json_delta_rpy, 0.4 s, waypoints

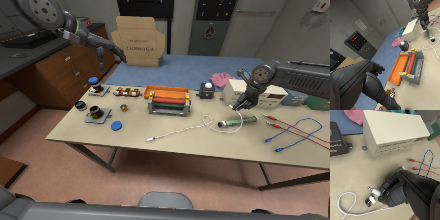R 515 -330 116, -22 48 -85, 33 -78 -53, 5, tips 12 29 105, 20 47 106, 5 47 105, -8 36 47, -18 35 42. L 528 215 315, 4 -8 -100, -78 62 -8, 81, tips 13 10 103, 18 -89 104, 3 -90 105, -11 -90 102, -24 -88 86. Base. Camera 132 6 520, 66 3 -75, 4 -100 0

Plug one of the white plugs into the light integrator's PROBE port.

{"right": {"position": {"x": -1.7, "y": -1.4, "z": 0.9}, "rotation": {"roll": 0.2, "pitch": 0.0, "yaw": 0.1}, "grip": 0.00, "thumb": {"thumb_x": 2.8, "thumb_y": 18.1, "thumb_z": -6.6}, "index": {"index_x": -2.3, "index_y": -10.9, "index_z": -4.1}, "middle": {"middle_x": -0.3, "middle_y": -6.4, "middle_z": -3.4}, "ring": {"ring_x": -0.1, "ring_y": -0.3, "ring_z": 0.2}, "little": {"little_x": 0.3, "little_y": 0.0, "little_z": 0.0}}, "left": {"position": {"x": -2.3, "y": -1.7, "z": 1.5}, "rotation": {"roll": 0.1, "pitch": -0.1, "yaw": 0.0}}, "base": {"forward": 24.0, "left": -50.4, "turn_left": -3.9}}
